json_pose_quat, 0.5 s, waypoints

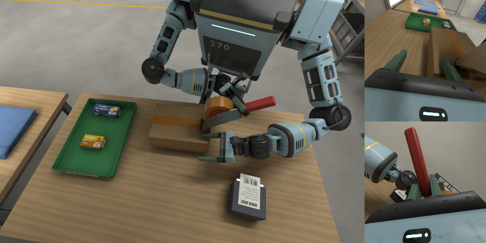R 397 153 1015, 73 62 29, 20 -59 78, 23. L 535 63 880, 29 -90 -34, -95 -29 -6, 90. Base. Camera 820 124 1520, -47 -25 -84, -45 89 -1
{"right": {"position": [0.397, 0.153, 1.015], "rotation": [0.100, 0.403, 0.441, 0.796], "gripper": 0.023}, "left": {"position": [0.535, 0.063, 0.880], "rotation": [0.324, 0.647, -0.499, 0.477], "gripper": 0.090}, "base": [0.000, 0.000, 0.000]}

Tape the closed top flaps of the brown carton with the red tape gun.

{"right": {"position": [0.391, 0.168, 1.007], "rotation": [0.100, 0.406, 0.442, 0.794], "gripper": 0.000}, "left": {"position": [0.534, 0.064, 0.872], "rotation": [0.314, 0.648, -0.507, 0.473]}}
